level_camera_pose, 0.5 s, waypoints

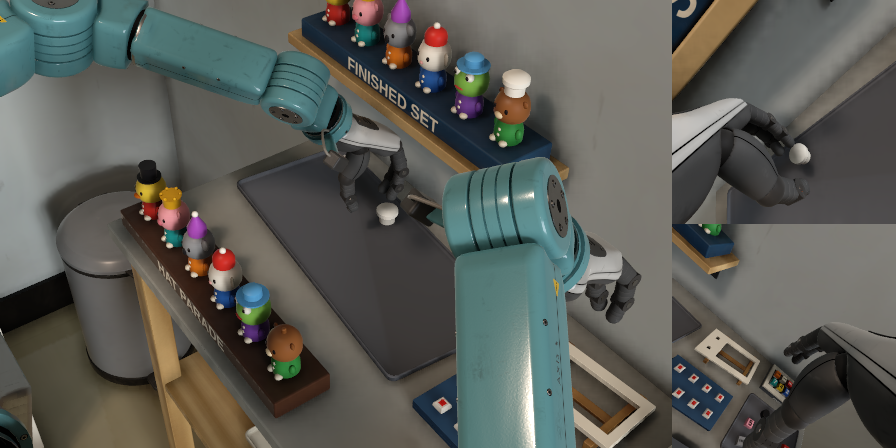R 187 582 518, 0 100 0, 82 0 57, 96, tips 15 -12 123, 21 106 124, 4 106 125. L 44 770 927, -1 100 -1, -82 -1 -57, 41, tips 15 -19 124, 24 -74 125, 6 -74 125. Base. Camera 832, 0 66 75, 100 0 0
R547646379500600500582500557096t500500500i500500500m500500500 L511692482499600499418499443041t500500500i500500500m500500500 B500500500

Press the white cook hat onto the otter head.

R547645379500600500582500557096 L515696484500600500418500443041
